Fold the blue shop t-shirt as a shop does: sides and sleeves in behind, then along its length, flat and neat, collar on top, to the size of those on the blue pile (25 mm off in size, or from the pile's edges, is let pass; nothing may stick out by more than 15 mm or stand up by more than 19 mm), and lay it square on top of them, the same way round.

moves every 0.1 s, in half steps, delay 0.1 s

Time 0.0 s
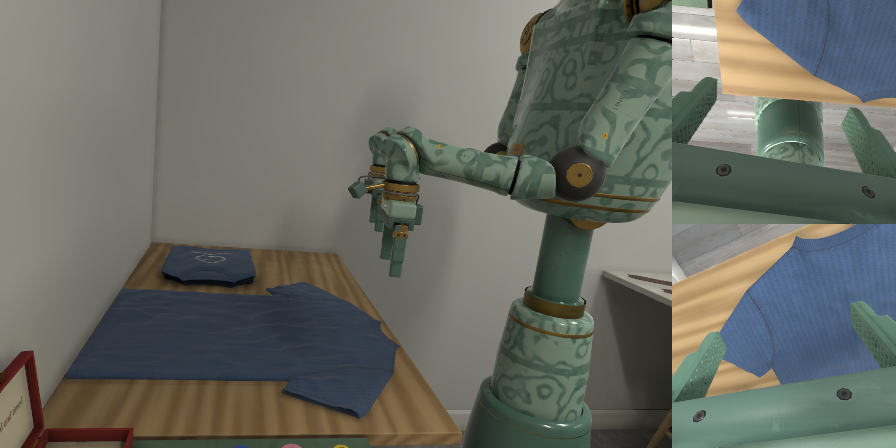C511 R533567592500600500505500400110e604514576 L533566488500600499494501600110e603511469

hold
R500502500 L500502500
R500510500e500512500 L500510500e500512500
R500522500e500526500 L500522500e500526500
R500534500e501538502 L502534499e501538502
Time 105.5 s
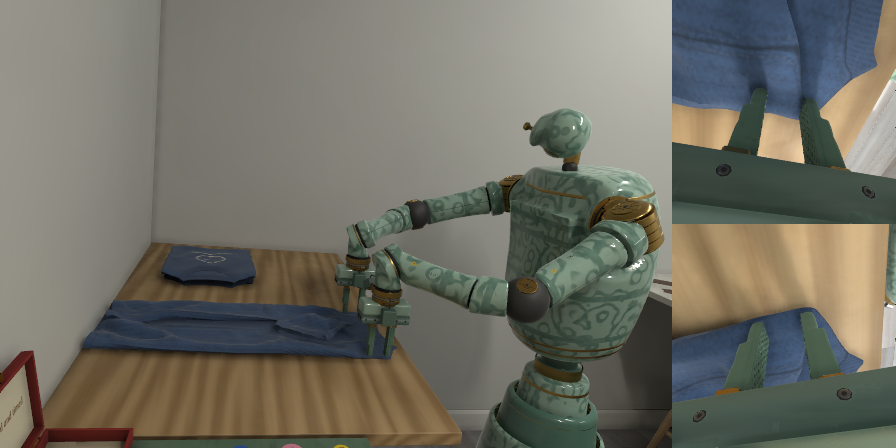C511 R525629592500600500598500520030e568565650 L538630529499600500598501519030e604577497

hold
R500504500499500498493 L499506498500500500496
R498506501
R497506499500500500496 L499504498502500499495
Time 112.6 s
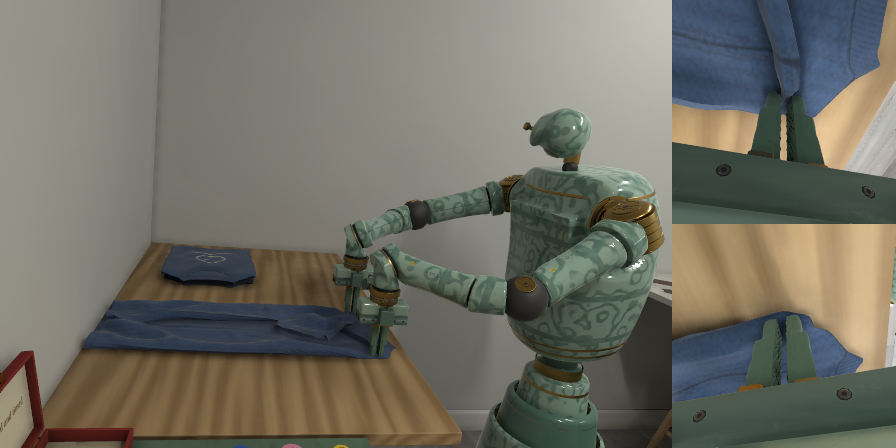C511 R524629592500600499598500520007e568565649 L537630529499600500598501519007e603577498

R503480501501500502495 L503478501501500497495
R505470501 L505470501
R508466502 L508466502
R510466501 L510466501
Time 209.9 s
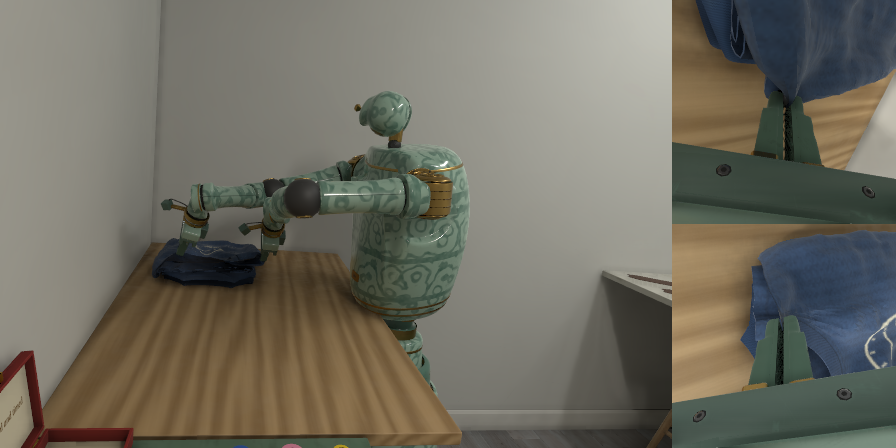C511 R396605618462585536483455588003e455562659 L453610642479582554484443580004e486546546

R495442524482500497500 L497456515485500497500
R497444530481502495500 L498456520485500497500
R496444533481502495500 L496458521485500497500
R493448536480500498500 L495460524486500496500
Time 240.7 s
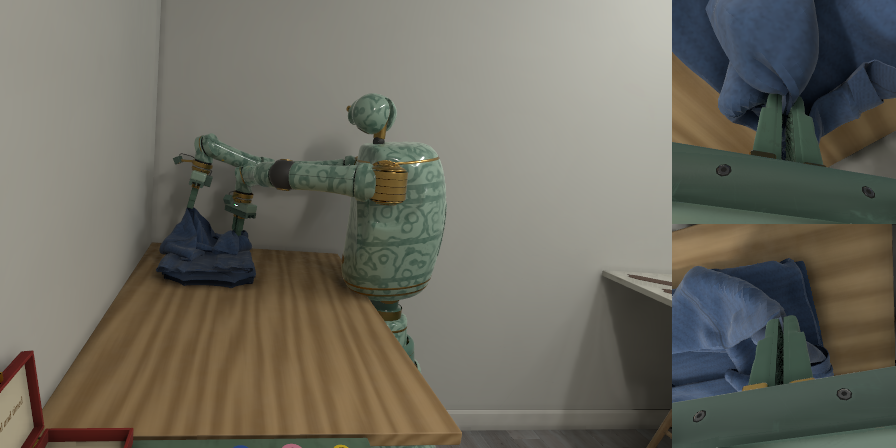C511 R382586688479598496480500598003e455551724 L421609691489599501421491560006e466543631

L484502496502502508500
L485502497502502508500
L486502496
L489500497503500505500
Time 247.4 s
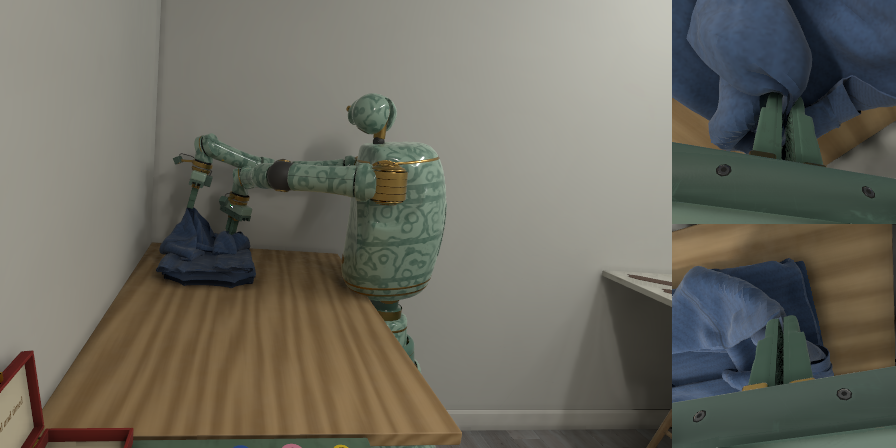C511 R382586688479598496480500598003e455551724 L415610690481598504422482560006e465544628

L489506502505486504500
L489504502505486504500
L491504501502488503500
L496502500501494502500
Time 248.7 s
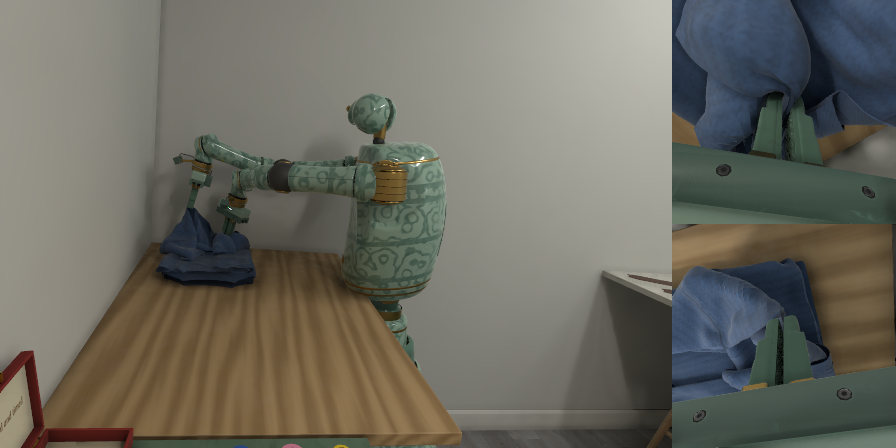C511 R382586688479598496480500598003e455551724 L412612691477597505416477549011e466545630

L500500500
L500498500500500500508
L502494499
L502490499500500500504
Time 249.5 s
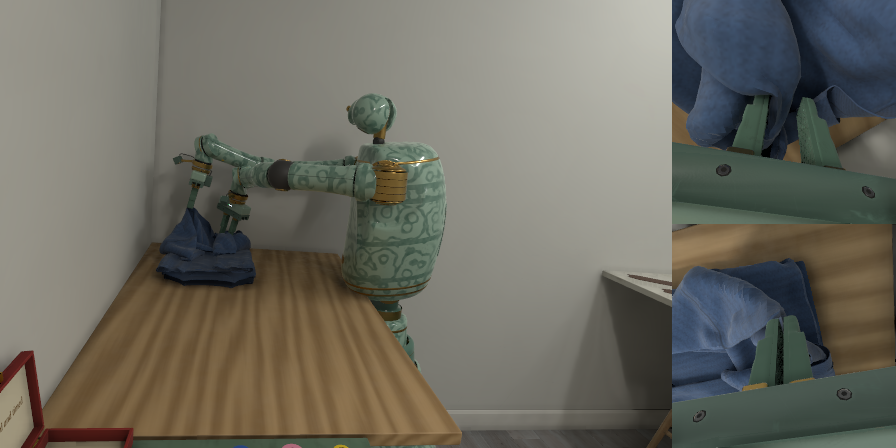C511 R382586688479598496480500598003e455551724 L412608691476597506416477550026e465543628

L515462494500520504500
L522462490501528506500
L528464484501532506500
L530468480501532506500
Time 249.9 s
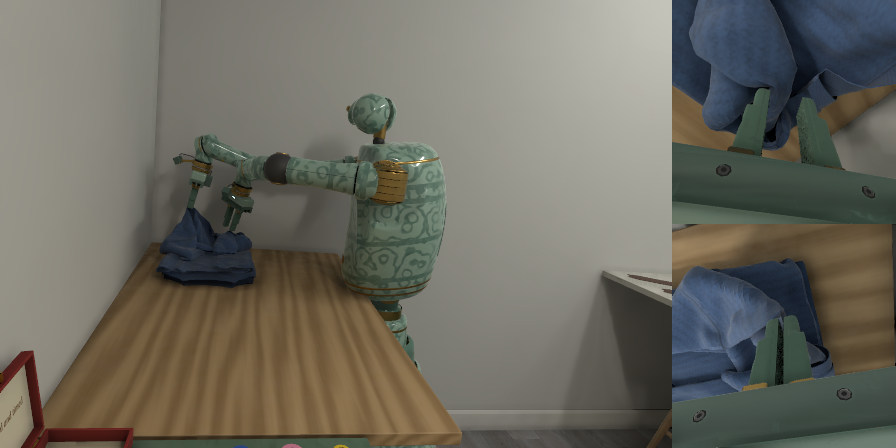C511 R382586688479598496480500598003e455551724 L416600689474596510425474561026e463538621

L534470478503532505500
L535474477501532506500e496480442
L534478478501532506500
L529480478500532504500
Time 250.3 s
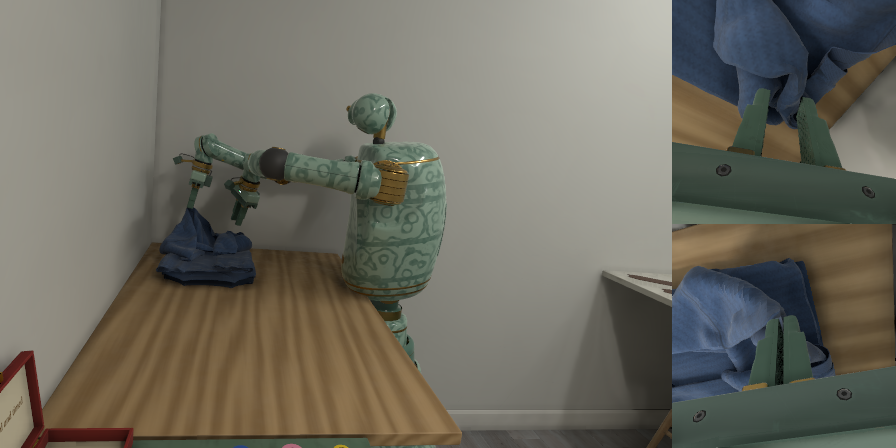C511 R382586688479598496480500598003e455551724 L422594685472594517444469577026e462533608

L524484481500528504500
L520488486502520503500
L512492493501512502500
hold
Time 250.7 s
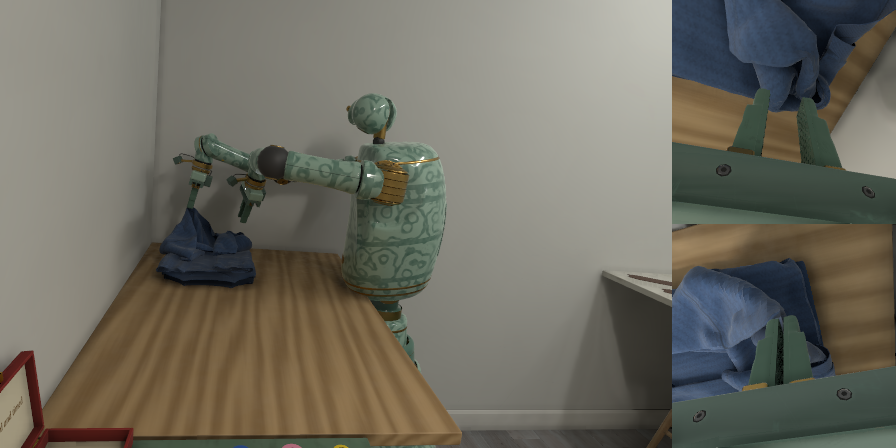C511 R382586688479598496480500598003e455551724 L428590681473593524461467586026e462532599

hold
hold
hold
hold
hold
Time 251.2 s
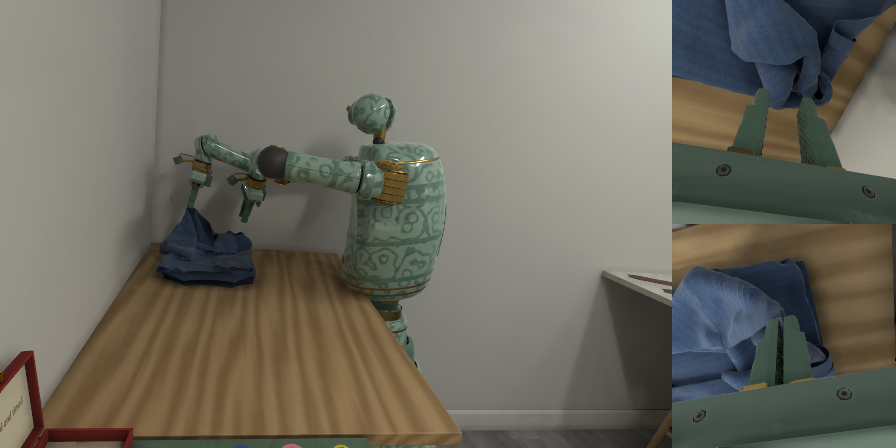C511 R382586688479598496480500598003e455551724 L428590681473593524463467587026e462532598

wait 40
L499500503505502501504
L497502506513506502500
L493506508516510504500
L494506510520512507500
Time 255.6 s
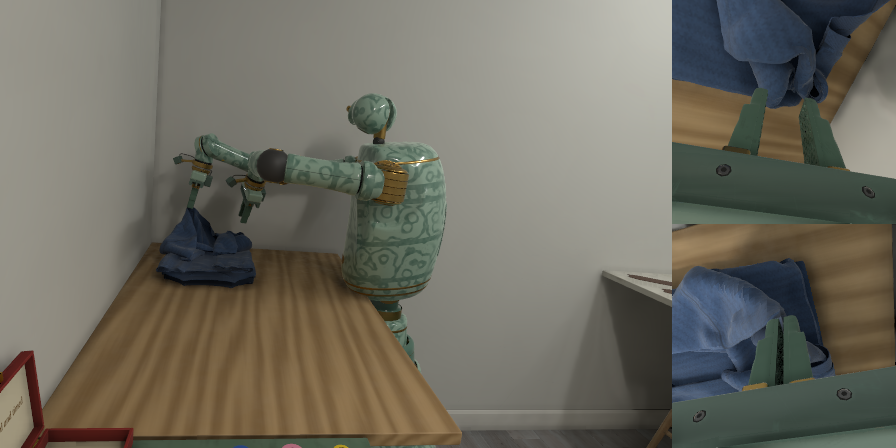C511 R382586688479598496480500598003e455551724 L427590682473591530466462586030e462534596

L494506513523512508500
L494506513523512508500
L494506513522512506500
L493506511522512506500
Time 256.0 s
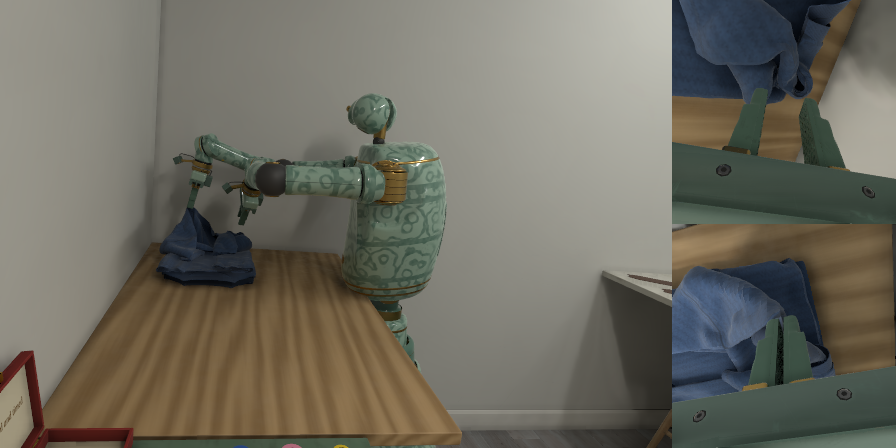C511 R382586688479598496480500598003e455551724 L426592684472584547476447581030e462543590

L494504510519512505500
L495504507515508503500
L499502505508504502500
L501500502
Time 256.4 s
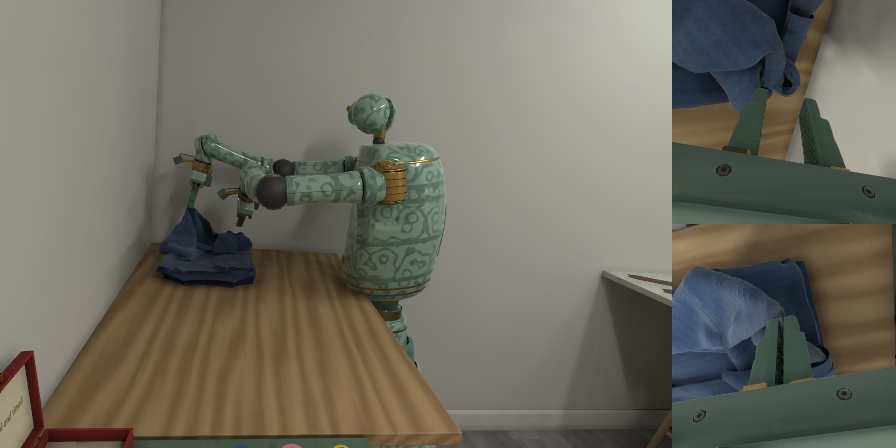C511 R382586688479598496480500598003e455551724 L424593686473576559484436575030e464550586

hold
hold
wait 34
L490506506489496497504
L479512512478490494500
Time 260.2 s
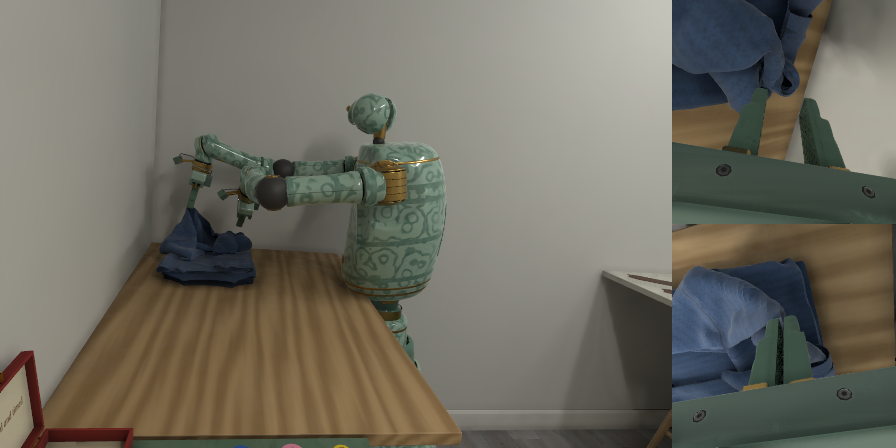C511 R382586688479598496480500598003e455551724 L424593686473576559484436575030e464551586

L478516518473488493500
L480518517471486494500
L481520516471486494500
L485522514471486494500
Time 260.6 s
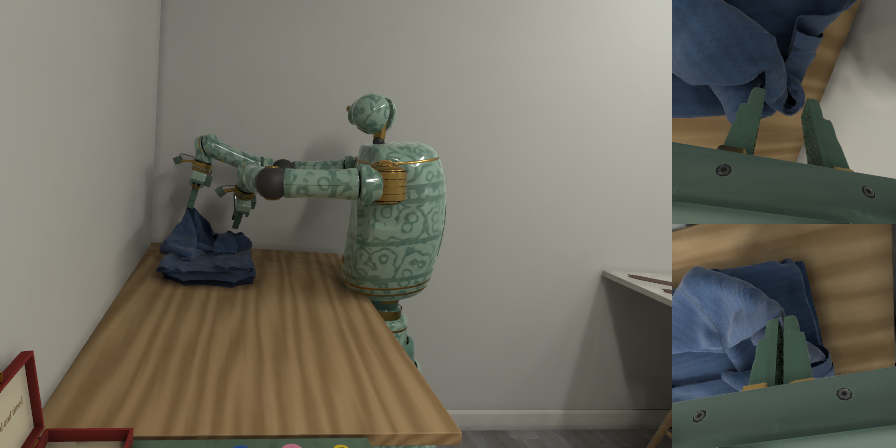C511 R382586688479598496480500598003e455551724 L419597689473587542475452584034e462545600

L489522509469488495500
L492524507469488495500
L494524506472488495500
L497524502476488495500
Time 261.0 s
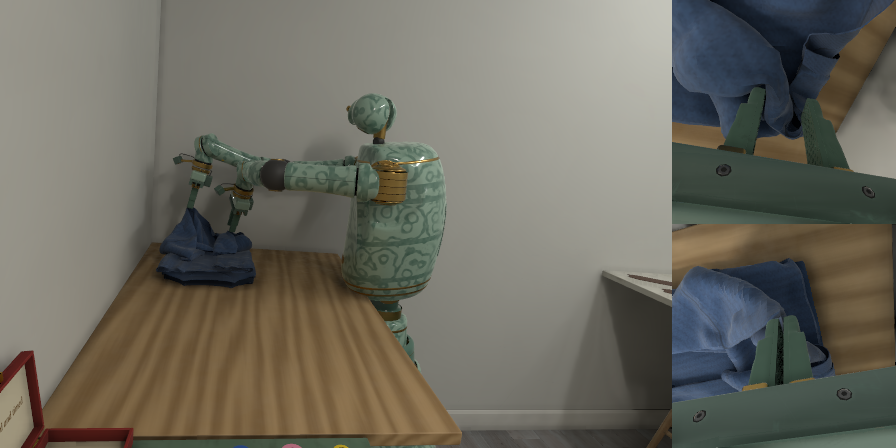C511 R382586688479598496480500598003e455551724 L416602692475595519464473589034e462542617

L497524499482492497500
L500520500490496499500
L502512499496498500500
hold
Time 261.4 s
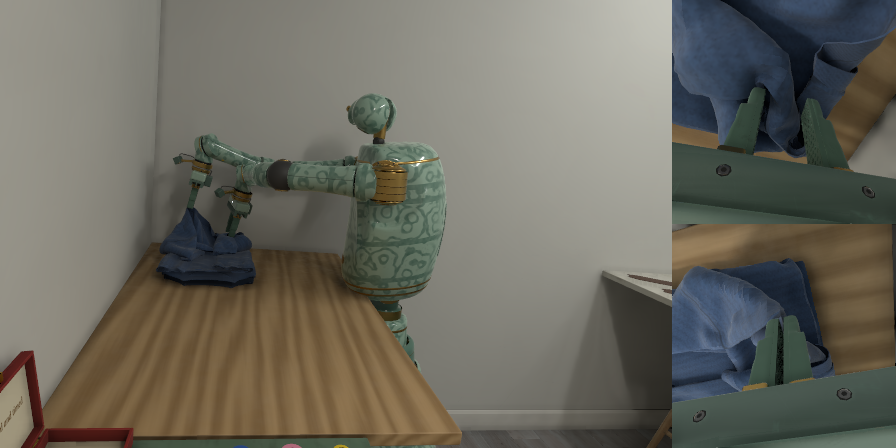C511 R382586688479598496480500598003e455551724 L416607692477597504458486590034e465544628

hold
L500498500
hold
hold
L500506500500500500496
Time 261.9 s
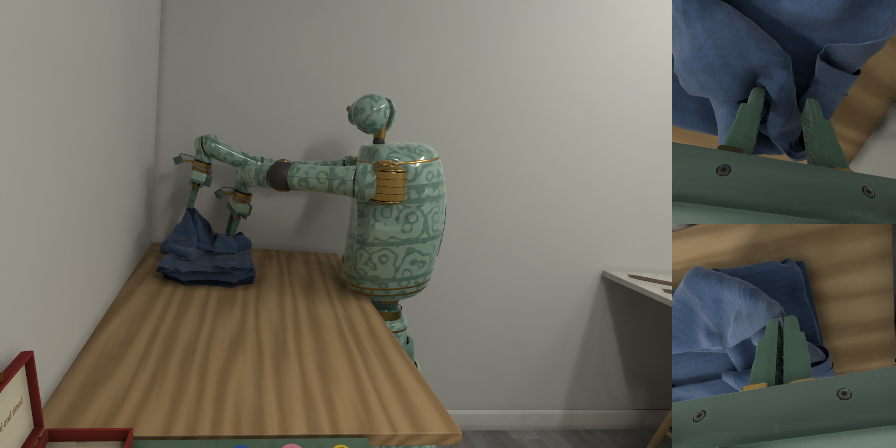C511 R382586688479598496480500598003e455551724 L416608692477597504458487590034e465544628

L500512500500500500480
L500510500
L502506499
L502502499
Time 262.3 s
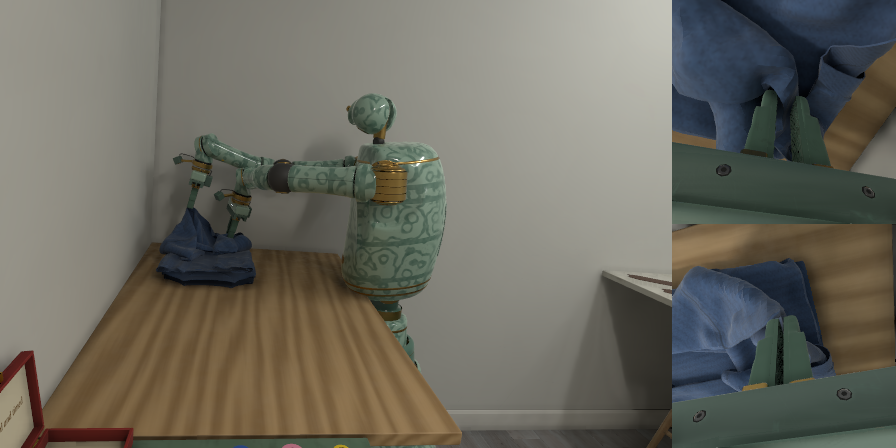C511 R382586688479598496480500598003e455551724 L415610692477597504458487590014e466545629

hold
L500498500500500500493
L502498499500500500493
L502498499500500500495
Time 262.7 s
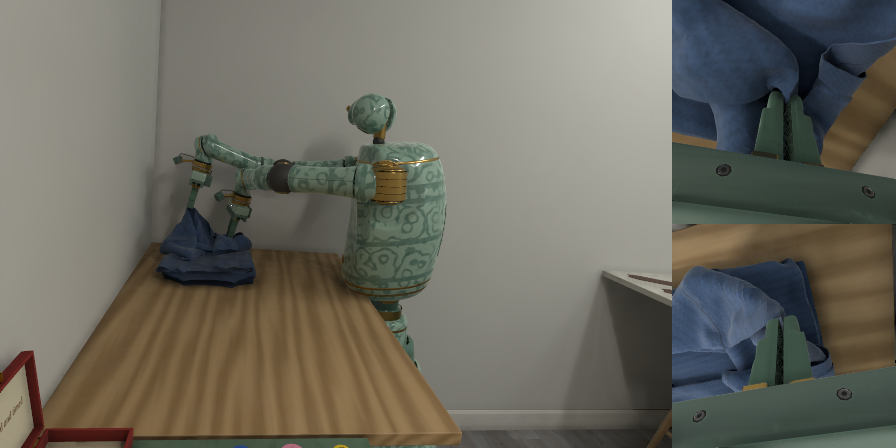C511 R382586688479598496480500598003e455551724 L415610692477597504458487590004e466546629

hold
hold
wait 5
L501490497503500501500
L501480495505502501500
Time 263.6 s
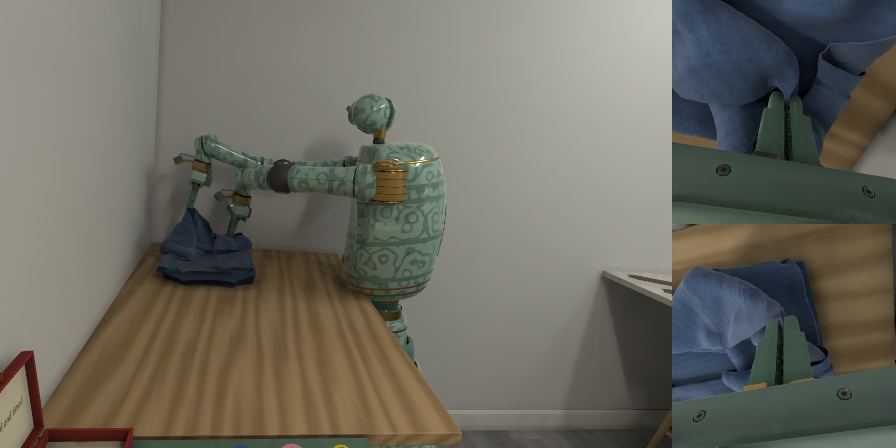C511 R382586688479598496480500598003e455551724 L415610692477597504458487590003e466546629

L504472491506506503500
L506468490508506502500
L503464489508506502500
L503462485508506502500
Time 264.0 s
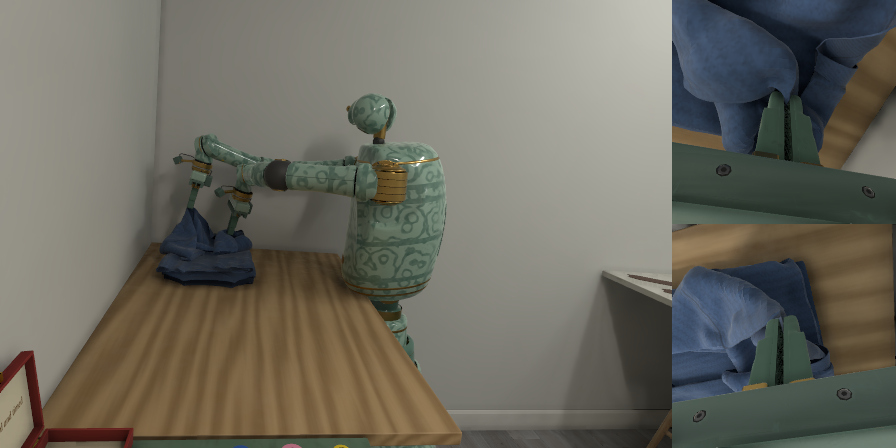C511 R382586688479598496480500598003e455551724 L416605690475596509461481590003e463543622

L502462480511508503500
L502462476511508503500e492478447
L500462472511508503500
L500464468511508503500
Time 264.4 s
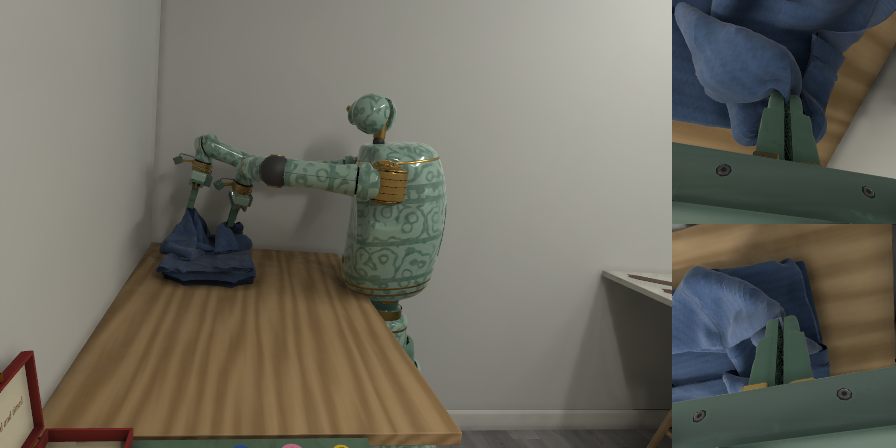C511 R382586688479598496480500598003e455551724 L416597686474595518466474590003e462538611

L498468464512508505500
L498474462512508505500
L497478460511508503500
L497482460511508503500
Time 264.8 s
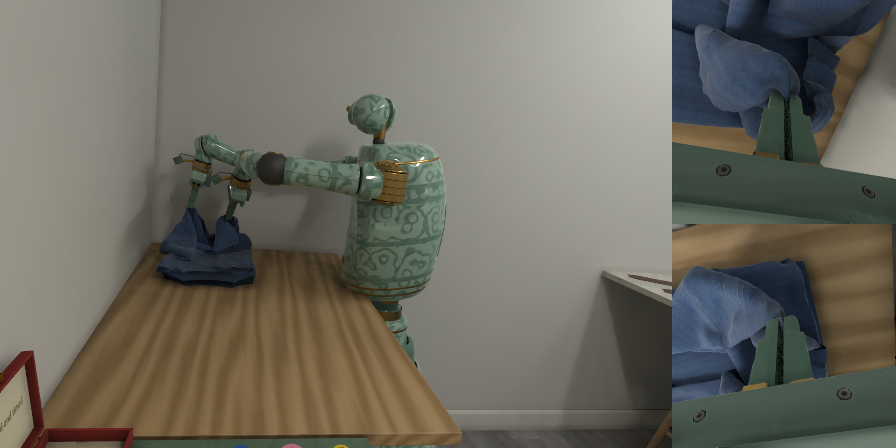C511 R382586688479598496480500598003e455551724 L416590678472592527472465590003e461537598

L496488461511506503500
L496490461509506504500
L495492464508506502500
L496494465508506502500
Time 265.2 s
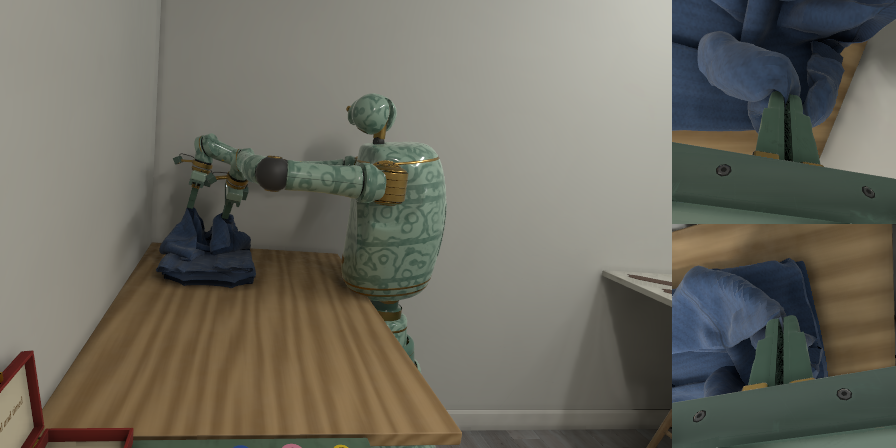C511 R382586688479598496480500598003e455551724 L415587670471589536478458588003e463539586

L497496471508506502500
L498496476506504503500
L499498487
hold
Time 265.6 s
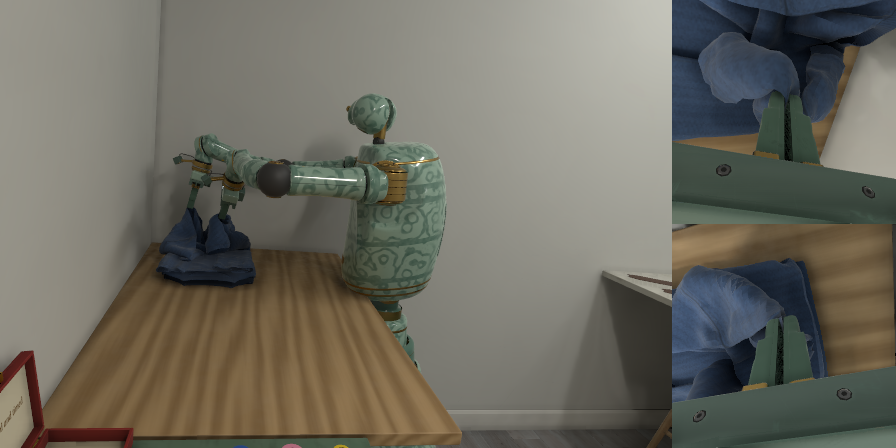C511 R382586688479598496480500598003e455551724 L414586664471586541482453586003e466541578

hold
hold
hold
hold
hold
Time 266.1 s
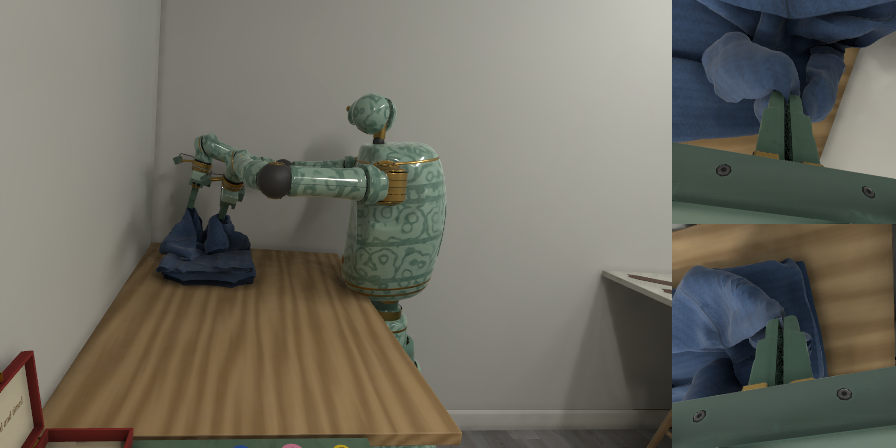C511 R382586688479598496480500598003e455551724 L414586663471586542482452586003e466541577

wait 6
L498500489503500501500
L497504479
L495506471504502500500
L494508466505502501500
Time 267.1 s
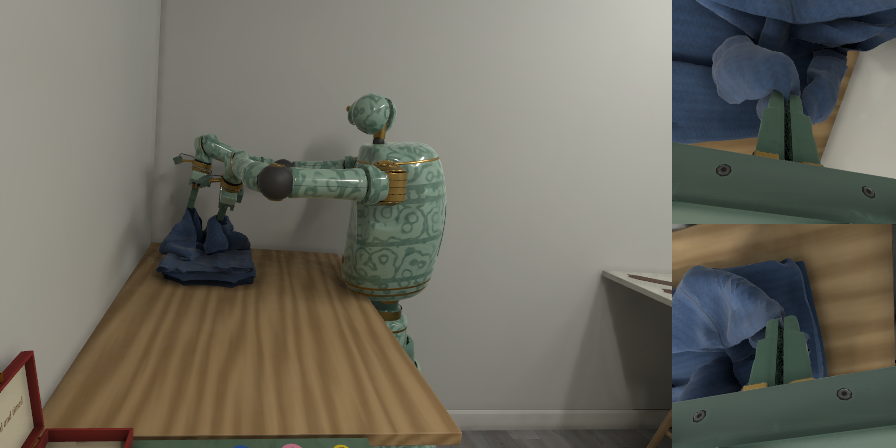C511 R382586688479598496480500598003e455551724 L413587660471585543483451585003e467542575

L492512463505500501500
L494516462507500500500
L493520465507500500500
L494522466506500503500
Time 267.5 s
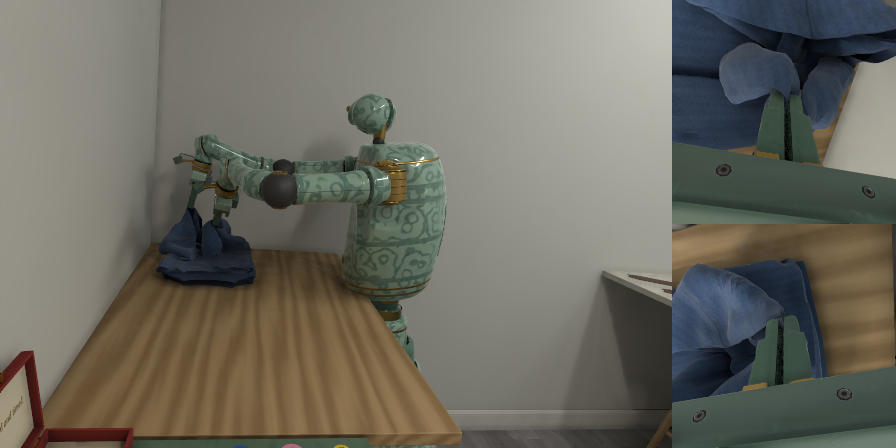C511 R382586688479598496480500598003e455551724 L411590652471583547483447583003e470546569

L495524468506500503500
L496524472505500501500
L496522477504500500500
L498516480503500501500
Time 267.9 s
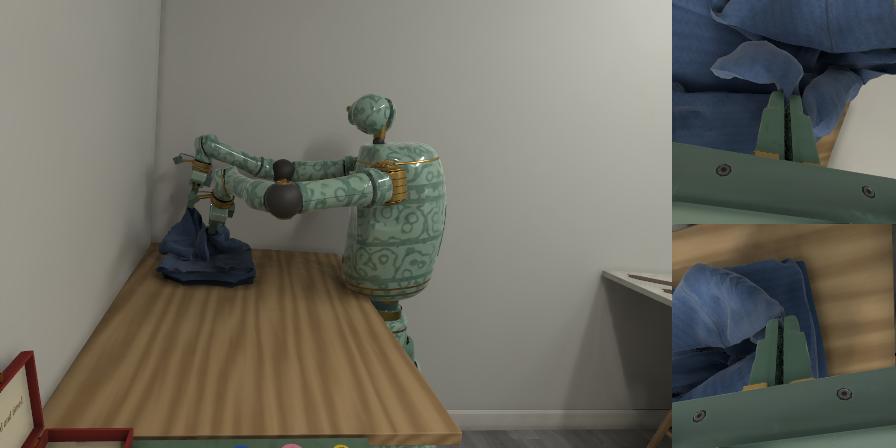C511 R382586688479598496480500598003e455551724 L410595645470581551484443581003e474551563

L500508488
hold
hold
L500500500
hold
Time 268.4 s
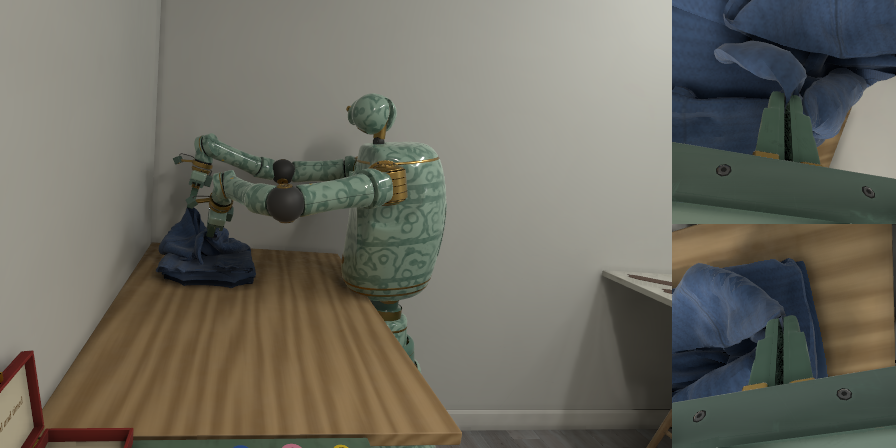C511 R382586688479598496480500598003e455551724 L410597643470580552484442580003e475553561

hold
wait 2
L504508500504500500500
L505518497
L506524494506502499500
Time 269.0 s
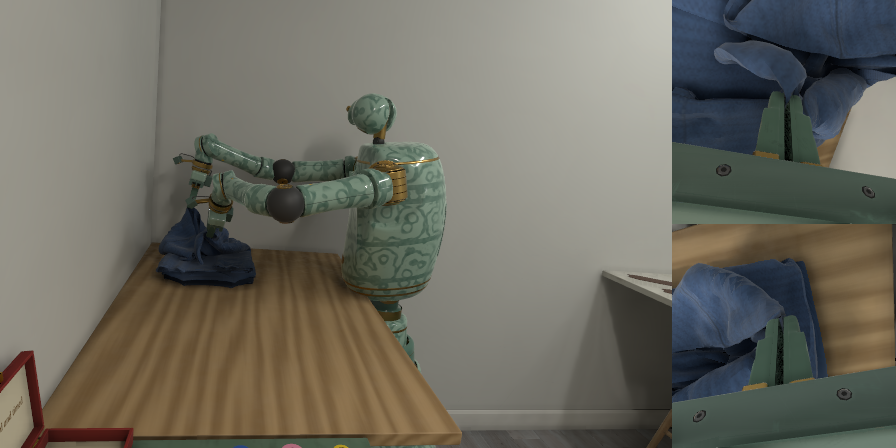C511 R382586688479598496480500598003e455551724 L410598643470580552484442580003e475554561

L508526493506502499500
L510530494507502500500
L512532493507502500500
L512530493509500499500
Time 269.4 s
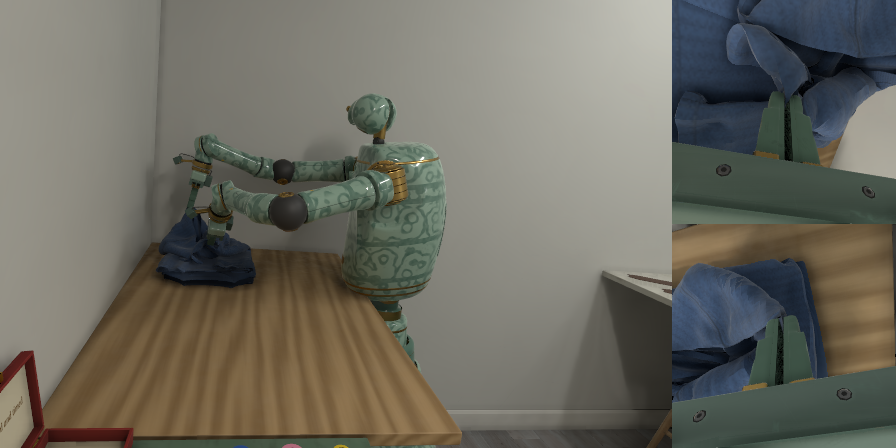C511 R382586688479598496480500598003e455551724 L412604642471578556485438577003e478558559

L512528493508500498500
L510526494506502499500
L509520495504502500500
L505510497
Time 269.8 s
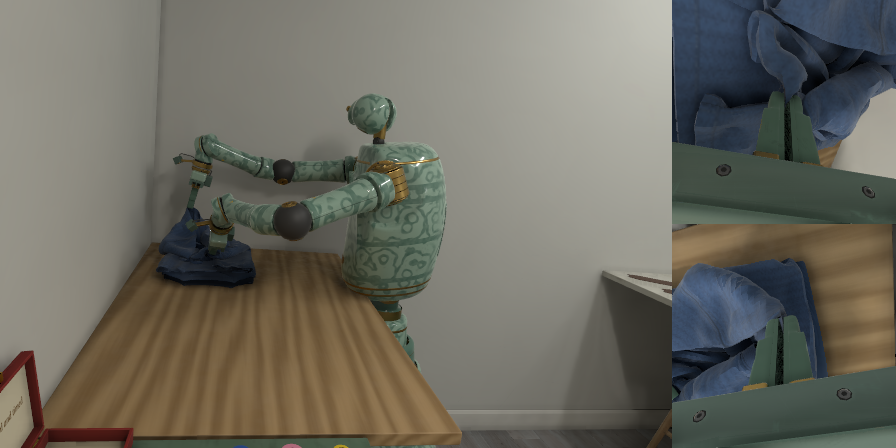C511 R382586688479598496480500598003e455551724 L414611640472575561485434574003e481563558

hold
hold
L503500501500500500511
L503498501
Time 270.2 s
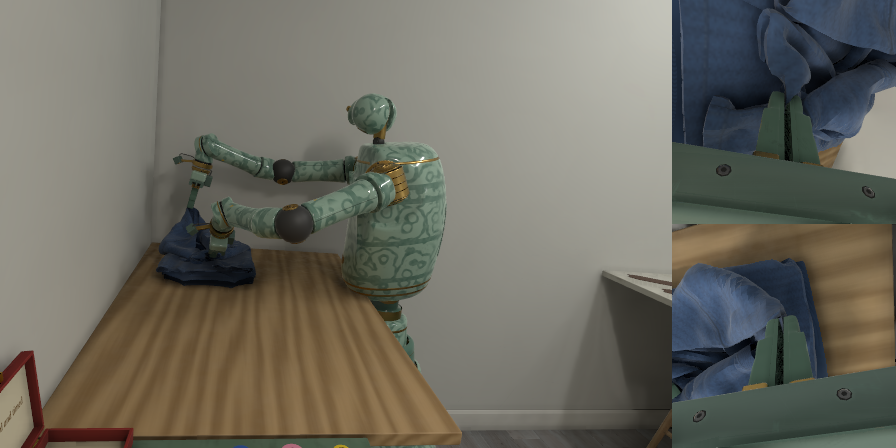C511 R382586688479598496480500598003e455551724 L414612640473574561485434573003e482564557

L502496499500500500507
L501492495
L506488490500500500504
L510476481
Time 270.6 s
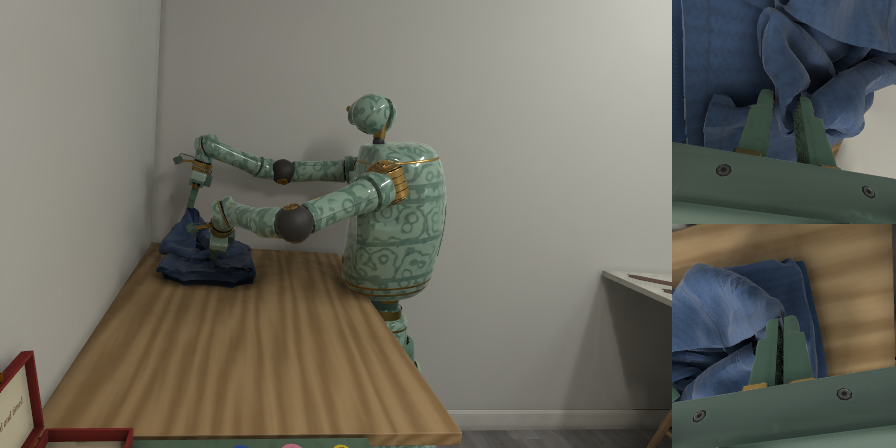C511 R382586688479598496480500598003e455551724 L415611639473574561485434573024e482564557

L513466474500500500506
L511460480493500500500
L510458490486500499500
L509454499480500498500
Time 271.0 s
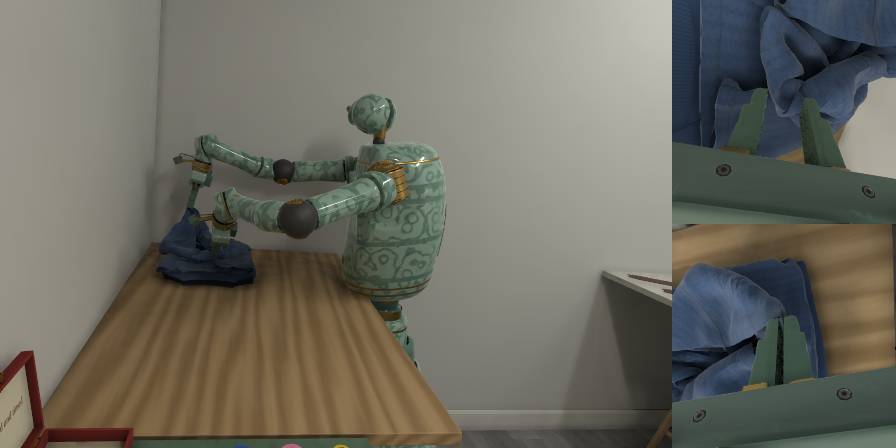C511 R382586688479598496480500598003e455551724 L417604635472576559485436576030e484560553

L509448504478498499500e477442509
L513446514476498498500e470438520
L511448523474498499500
L512456537474500499500
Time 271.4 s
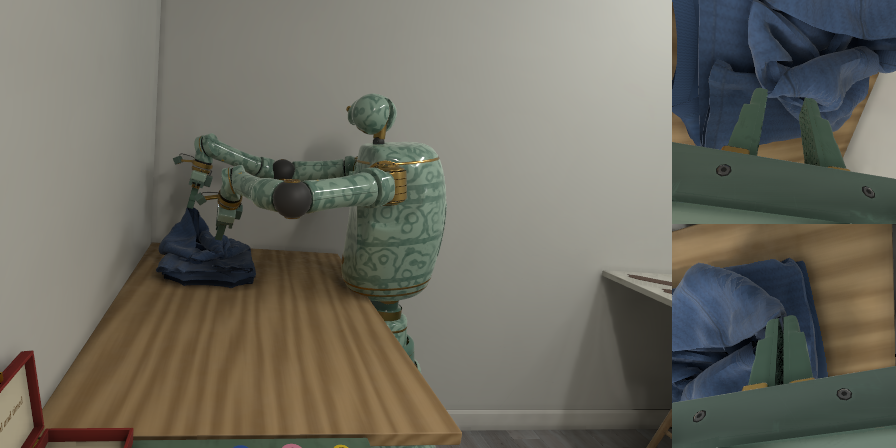C511 R382586688479598496480500598003e455551724 L419593637473585545483450585030e479549554

L512462544476500498500
L510470545482500497500
L508478537487498498500
L506488522493500500500
